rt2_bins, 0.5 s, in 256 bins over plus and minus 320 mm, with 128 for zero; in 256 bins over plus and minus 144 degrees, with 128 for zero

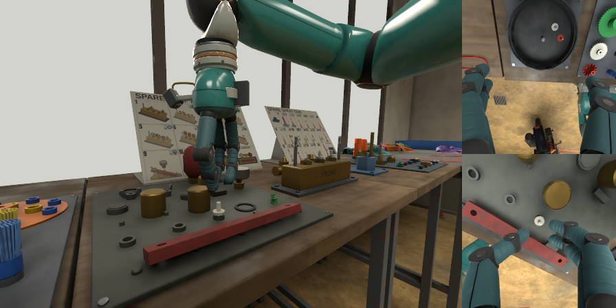R 411 -199 65, 2 -3 -100, 64 -77 4, 27, tips 0 -22 145, 12 22 147, -12 21 146. L 400 484 192, 0 0 -100, 0 -100 0, 126, tips 0 75 145, 12 -74 147, -12 -74 147. Base. Head -34 6. Camera 163 -52 128, 82 -56 -10, -57 -82 0

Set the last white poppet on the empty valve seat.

0 128 128 123 128 128 128 206 128 129 128 128 127 128 128 127 128 128 128 128 128 128 128 0 128 128 128 128 128 128 128 128 128 128 128 128 128 128
